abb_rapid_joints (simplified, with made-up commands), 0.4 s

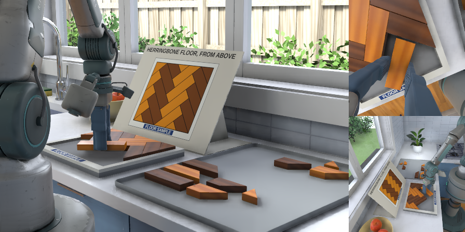R joints -50 23 119 0 39 -98, 326 350 48, -1 -1 -100, -53 -85 1, 39. Torso joints 196. Base. Camera -115 -853 379, 47 86 -20, 88 -48 -1
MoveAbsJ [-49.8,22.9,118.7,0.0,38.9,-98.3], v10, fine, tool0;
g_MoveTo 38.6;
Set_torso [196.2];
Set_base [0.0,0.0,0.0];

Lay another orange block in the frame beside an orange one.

MoveAbsJ [-49.8,24.9,119.3,0.0,36.2,-98.5], v50, fine, tool0;
g_MoveTo 34.6;
Set_base [0.1,-0.2,0.0];
